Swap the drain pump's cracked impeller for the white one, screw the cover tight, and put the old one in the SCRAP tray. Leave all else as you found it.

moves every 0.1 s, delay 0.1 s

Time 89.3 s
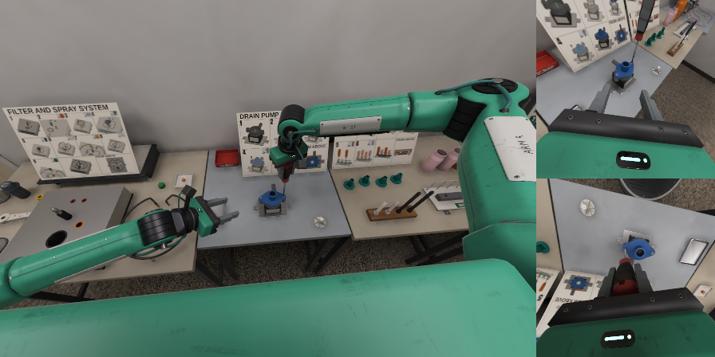C553 R520632353500600500410500456033e607553331 L475636327565552555565499424055e358602253 E495553

R503478498 L521510515487490506500
R509472497501500500500e509483495 L523510515486489507500
R518467495503500500500 L522510515487489508500
R531471492505500499500 L522510515487488508500
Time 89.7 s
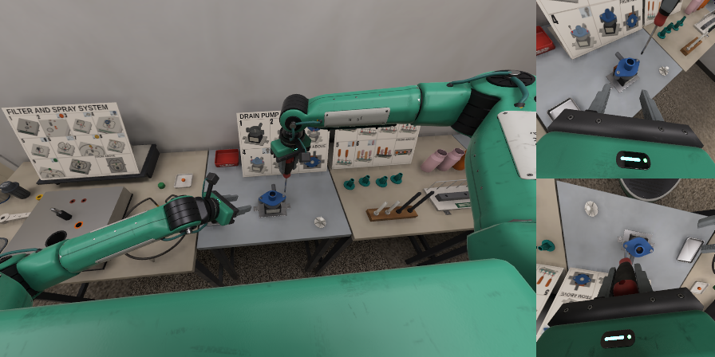C553 R521623353500600501410500456033e610548329 L483641333553567552575491435055e370612267 E495553

R543479490507500499500 L522510514487488508500e543513538
R549485489507500499500 L523510515488488508500e544509537
R550487489507500498500 L522510515489487508500
R549488489508500498500 L521509515489486509500
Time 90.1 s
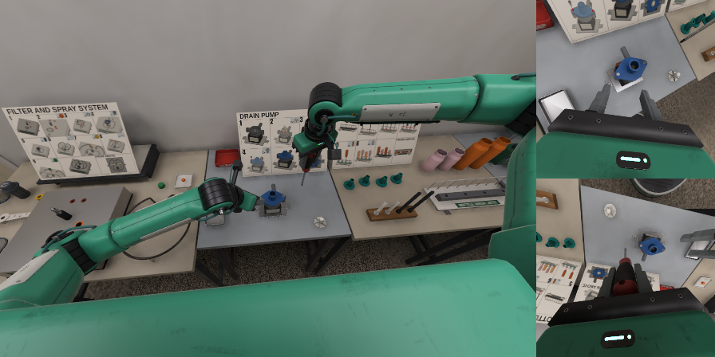C553 R538613349501599510410505456033e626542318 L493646340535582545587489452055e389619283 E495553

R548487489508500498500 L520509514490486509500
R548487488508500498500e539501456 L520508514491487509500
R548487488508500498500e537502452 L519508514491487508500
R548487488507500498500e534506449 L514505510494490506500e532495518
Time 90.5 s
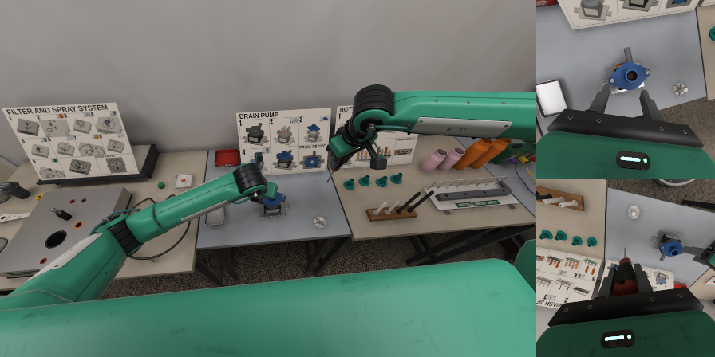C553 R560608345503597523411513457033e644542300 L502651347515592536596495473055e409621295 E495553

R545487489507500498500e530510449 L507503504497494504500e517492514
R532490492506500499500e519508461 L502500501
R517494495503500499500
R506497498501500499500 L498499500500500500500
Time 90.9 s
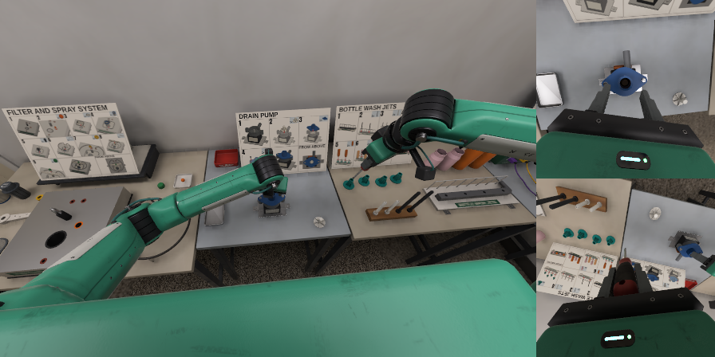C553 R578603341504594533411519458033e656546278 L506652351505595531599500483055e418619301 E495553

hold
hold
hold
hold
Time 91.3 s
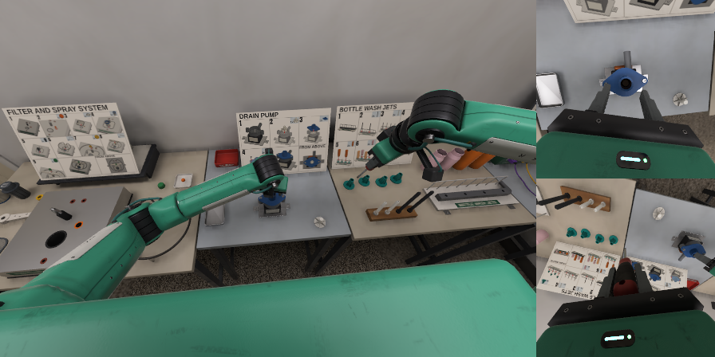C553 R581603341505594533411520458033e658546276 L506652351505595531599500483055e419618301 E495553

R499498498 L499499498
hold
hold
L498500499
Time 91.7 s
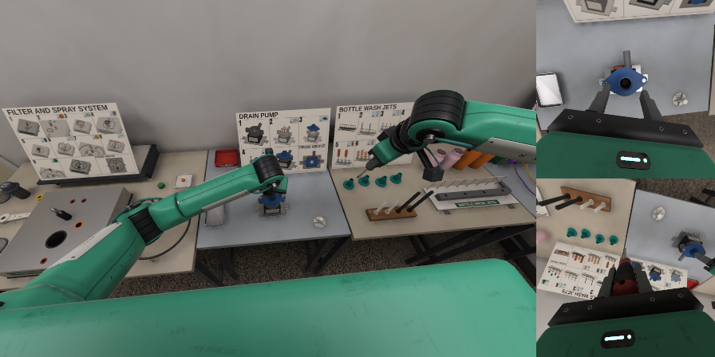C553 R581603341505594533411520458033e658546276 L506652351505595531599500483055e418619301 E495553

R497498498 L496500500
R497498498
hold
hold
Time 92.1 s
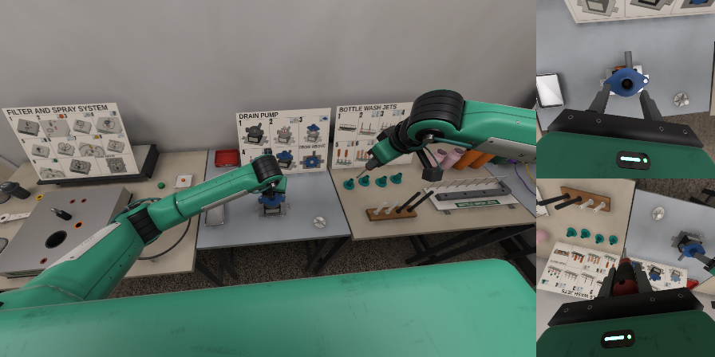C553 R580603341505594533411520458033e658546276 L505653351505595531599500483055e418619301 E495553

R499499499 L499504500500500500489
L500509502
L500513503
L500516504
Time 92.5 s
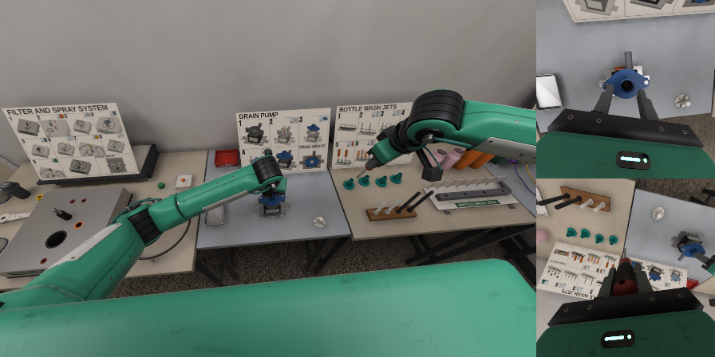C553 R580603341505594533411520458033e658546276 L506655352505595531599500483044e418619300 E495553

L500517505
L500516505
L500511503
L500506501
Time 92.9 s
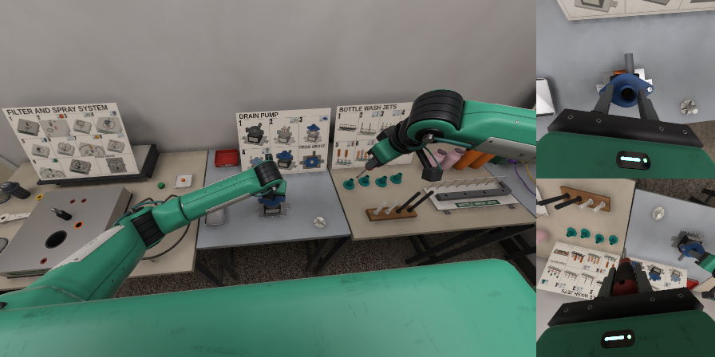C553 R580603341505594533411520458033e658546276 L506663355505595531599501483044e419620299 E495553

hold
hold
L499499499500500499460
L499499499500500500460
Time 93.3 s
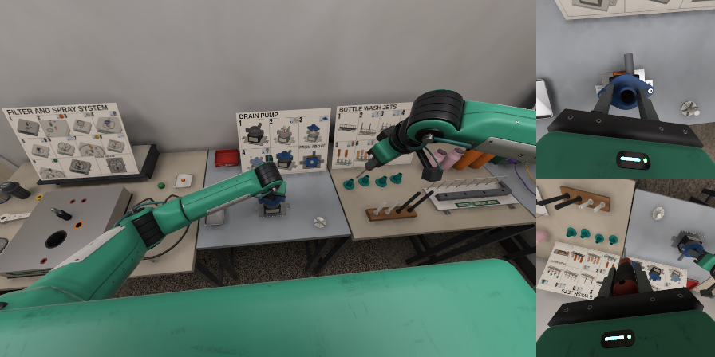C553 R580603341505594533411520458033e658546276 L506664355505595531599500483044e419621299 E495553

L499499499500500500460
hold
hold
L498497499
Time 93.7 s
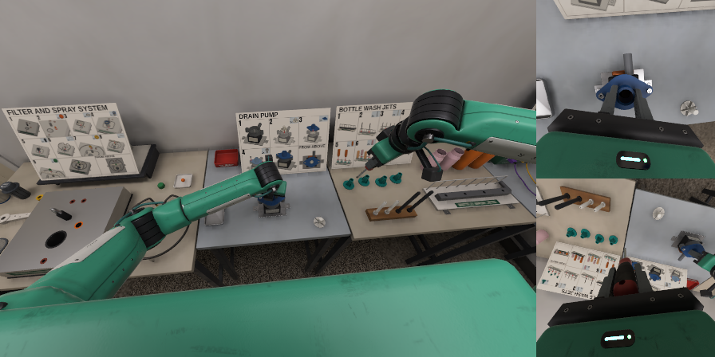C553 R580603341505594533411520458033e658546276 L506664355506595531599500483030e419621299 E495553

L498494499
L498492499
L498491499
L498488499
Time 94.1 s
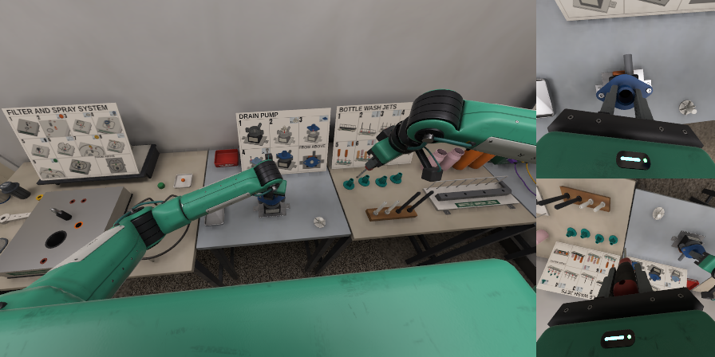C553 R580603341505594533411520458033e658546276 L506662355505595531599500483030e419621299 E495553

L498484500
L492478502
L484476504
L471483509
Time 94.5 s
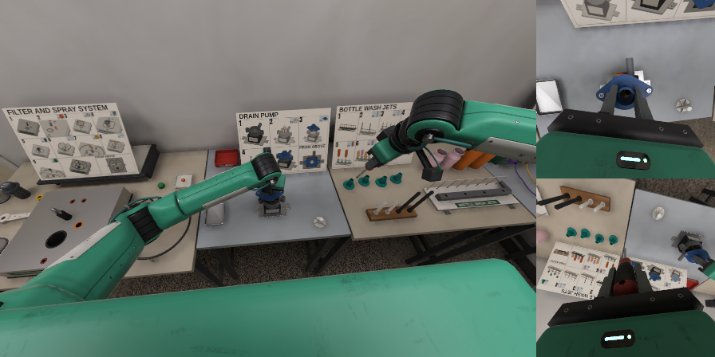C553 R580603341505594533411520458033e658546276 L504654356505595531599500483030e418618301 E495553

L460494512
L456505513
L457512514
L460519513
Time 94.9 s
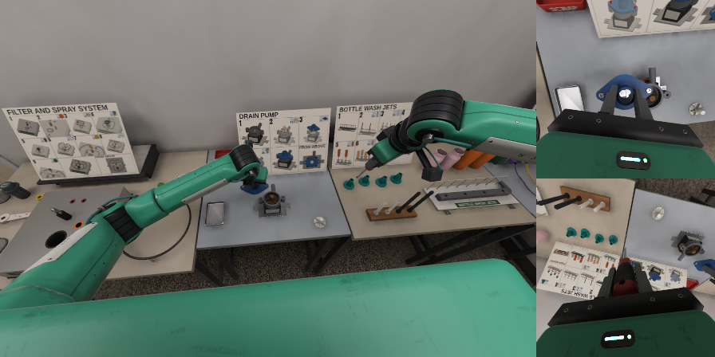C553 R580603341505594533411520458033e658546276 L487653362505595531599500483030e406615299 E495553

L463524512
L466528511
L469531510
L476534509
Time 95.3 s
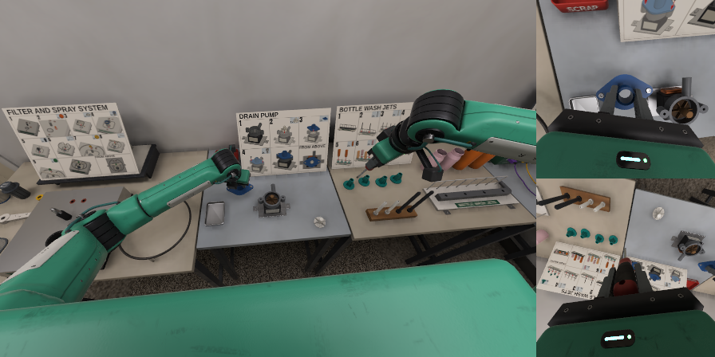C553 R580603341505594533411520458033e658546276 L472665367505595531599500483030e396615293 E495553

L485533509
L493524507
L498513503
L500504500
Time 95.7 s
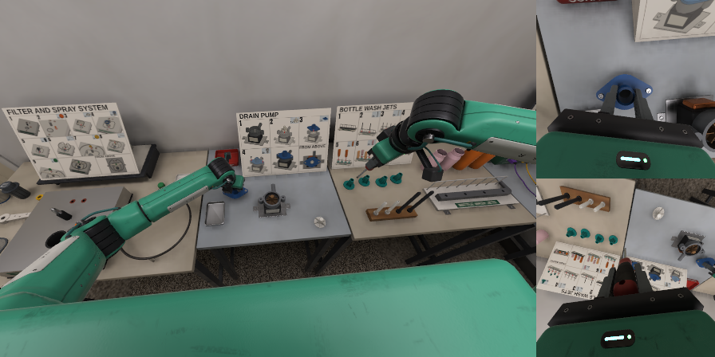C553 R580603341505594533411520458033e658546276 L466678371505595531599500483030e396617290 E495553

L500500499
hold
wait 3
L500498499
L501498499
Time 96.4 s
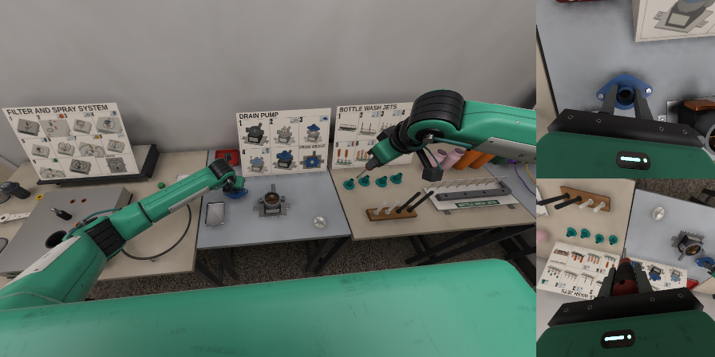C553 R580603341505594533411520458033e658546276 L466678371505595531599500483030e396618290 E495553

hold
hold
hold
L499501499
L499503499
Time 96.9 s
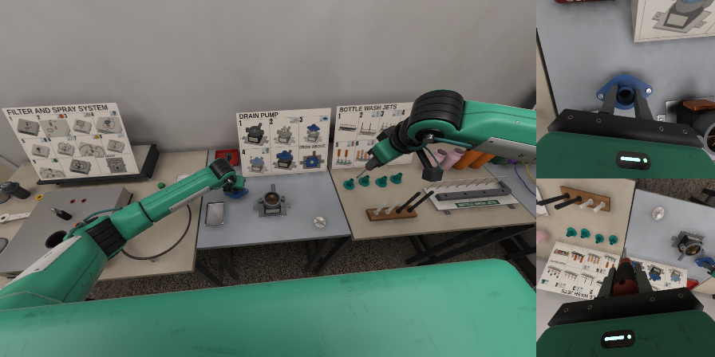C553 R580603341505594533411520458033e658546276 L467678372505595531599500483030e396618291 E495553

L499505498
L499506498
L499506499
L498506499
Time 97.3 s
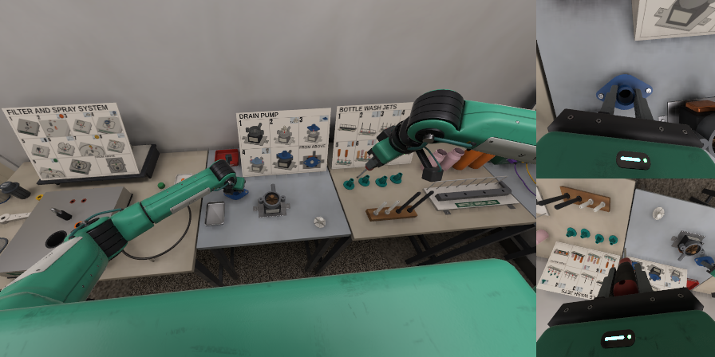C553 R580603341505594533411520458033e658546276 L467680371505595531599500483030e397619290 E495553

L498505499
L499503499500500499514
hold
hold
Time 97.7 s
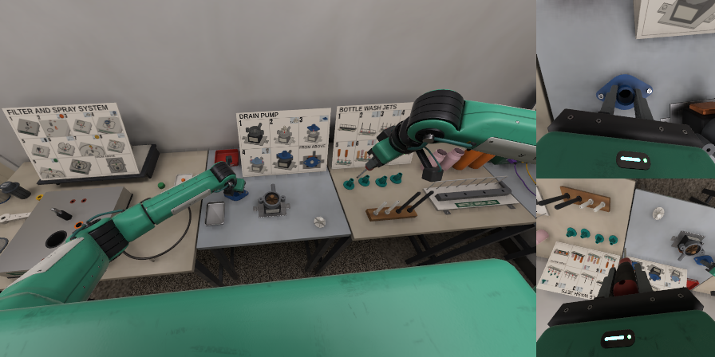C553 R580603341505594534411520458033e658546276 L466683372506595531599500483034e397619290 E495553

hold
L499498499
L499491498
L499483498
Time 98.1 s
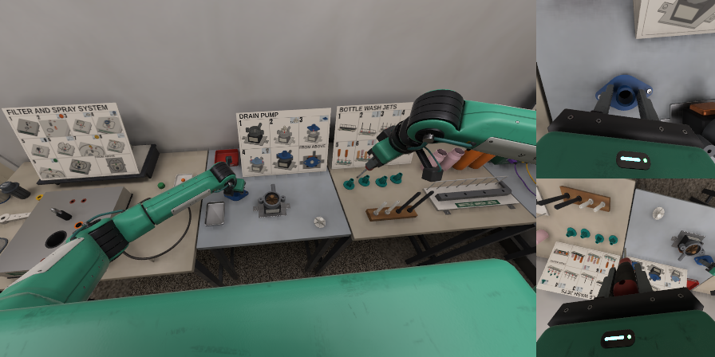C553 R580603341505594533411520458033e658546276 L466683372506595531599499483044e397619290 E495553

L502474498
L506467496501501500500
L516464490502503500500
L526466483503505499500
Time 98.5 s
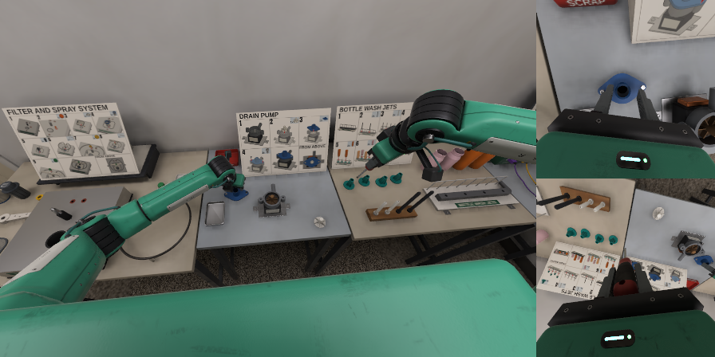C553 R580603341505594533411520458033e658546276 L468672371506595531598499482044e395616291 E495553

L533468479504506499500
L536472478505506499500
L538478477505506498500
L539485476505507498500
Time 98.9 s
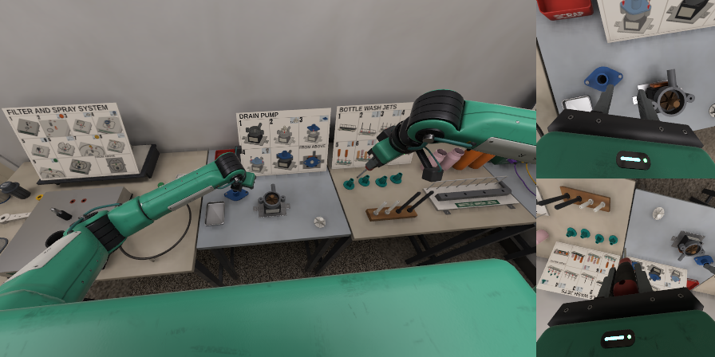C553 R580603341505594533411520458033e658546276 L482659363510593536597500474044e398616293 E495553

L541492475505507498500
L539499475505506499500
L528502481504505499500
L516502489502503499500
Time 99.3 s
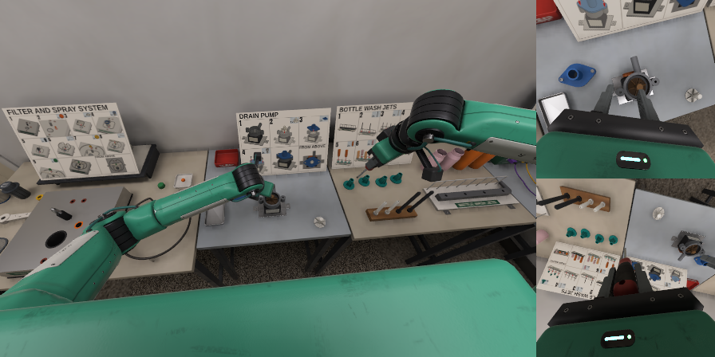C553 R580603341505594533411520458033e658546276 L500655352516589542594500465044e406619295 E495553

L506501495
L501501497
hold
hold
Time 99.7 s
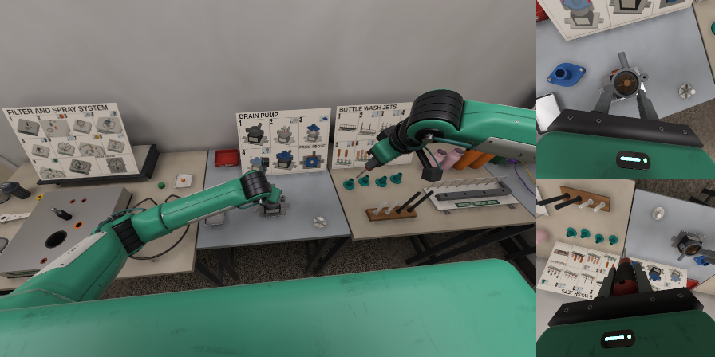C553 R580603341505594533411520458033e658546276 L504656350518588543593500462044e408621294 E495553

hold
L501503501500501500485
L502508503
L502513505
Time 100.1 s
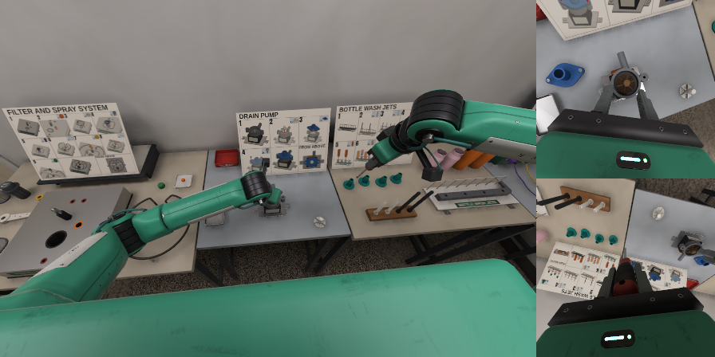C553 R580603341505594533411520458033e658546276 L505658350518588543592500461034e408621294 E495553

L503516507
L504516507
L503515506
L502511504
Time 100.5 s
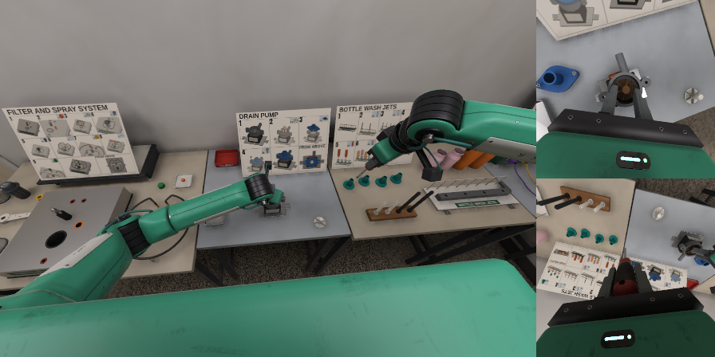C553 R580603341505594533411520458033e658546276 L506665353518589543592500461029e411623294 E495553

L501506502
L500502500
hold
hold
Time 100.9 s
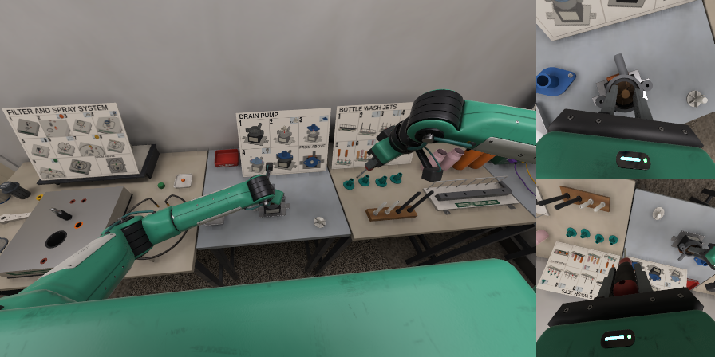C553 R580603341505594533411520458033e658546276 L507667355518589543592500461029e412623294 E495553

L499499499501499500471
hold
L499499498500500500500
hold
L499495499
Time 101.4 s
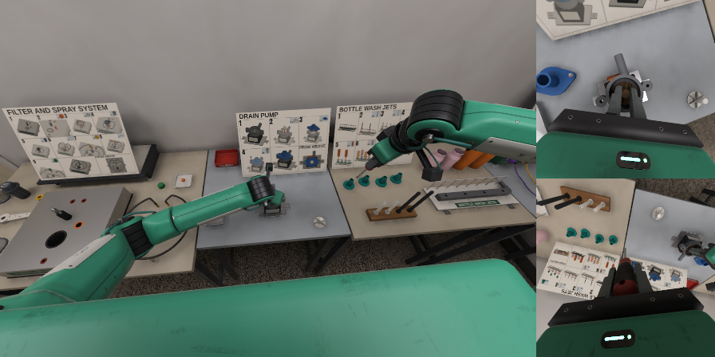C553 R580603341505594533411520458033e658546276 L507667355518588544593500462015e412624294 E495553

L499488499
L498479500
L496471501
L484475507500497500500
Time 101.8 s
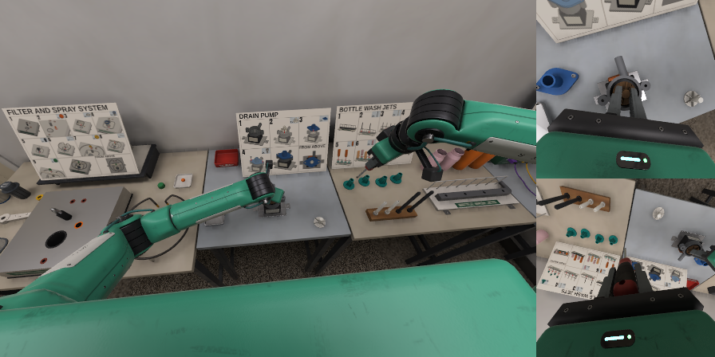C553 R580603341505594533411520458033e658546276 L507663355518588544592500462015e412622295 E495553

L468488516499493500500
L458499524500491500500
L455502528500491500500
L457501531500491500500
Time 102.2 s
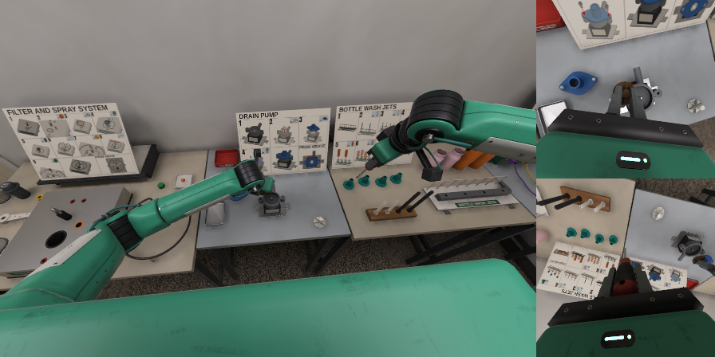C553 R580603341505594533411520458033e658546276 L495657361514589544595500470015e405619295 E495553

L460501532500491500500
L462501533501492500500
L463501535501493500500
L464501537500493500500
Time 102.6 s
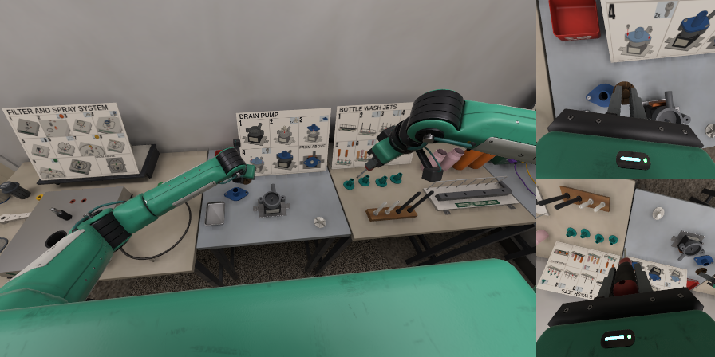C553 R580603341505594533411520458033e658546276 L477658376508589546599500483015e399615295 E495553

L465500538500493500500
L467500539501494500500
L469500540501494500500
L470500541501494501500
